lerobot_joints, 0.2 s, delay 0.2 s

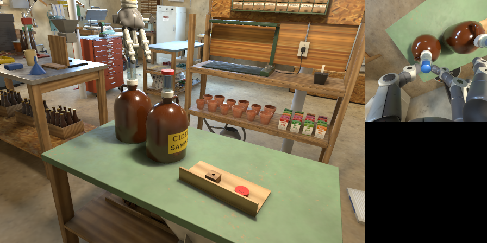R joints -48 52 -47 67 10 90 82, 682 269 364, 0 0 -100, -26 -97 0, 22, tips 0 -24 176, 30 113 166, 0 21 178, -30 114 166. Torso joints 902. Base. Camera 121 -600 538, 65 64 -41, 72 -69 4
{"j1.pos": -48.1, "j2.pos": 51.6, "j3.pos": -47.2, "j4.pos": 67.1, "j5.pos": 9.9, "j6.pos": 90.1, "j7.pos": 82.2, "grip.pos": 15, "thumb_x.pos": 0.0, "thumb_y.pos": -24.4, "thumb_z.pos": 175.6, "index_x.pos": 30.3, "index_y.pos": 113.3, "index_z.pos": 165.6, "middle_x.pos": 0.0, "middle_y.pos": 21.3, "middle_z.pos": 177.9, "ring_x.pos": -30.3, "ring_y.pos": 113.5, "ring_z.pos": 165.7, "t1.pos": 902.5, "forward.pos": 0.0, "left.pos": 0.0, "turn_left.pos": 0.0}

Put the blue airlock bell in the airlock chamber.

{"j1.pos": -48.1, "j2.pos": 51.5, "j3.pos": -47.2, "j4.pos": 67.2, "j5.pos": 9.9, "j6.pos": 90.0, "j7.pos": 82.2, "grip.pos": 19, "thumb_x.pos": 0.0, "thumb_y.pos": -28.3, "thumb_z.pos": 175.5, "index_x.pos": 30.3, "index_y.pos": 113.0, "index_z.pos": 166.3, "middle_x.pos": 0.0, "middle_y.pos": 25.3, "middle_z.pos": 178.2, "ring_x.pos": -30.3, "ring_y.pos": 111.5, "ring_z.pos": 166.7, "t1.pos": 902.5, "forward.pos": -0.1, "left.pos": 0.0, "turn_left.pos": 0.0}
